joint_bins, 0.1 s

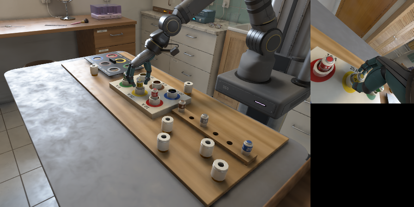R joints 21 23 0 104 6 16 -8, 541 -161 76, 0 1 -100, 95 -32 0, 30, tips 13 18 104, 20 60 105, 5 61 105. Torso joints 498. Base. Camera 938 408 408, -55 -66 -52, -78 62 4

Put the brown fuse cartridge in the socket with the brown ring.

127 125 127 126 127 133 129 100 128 127 128 128 130 128 128 128 128 128 128 128 128
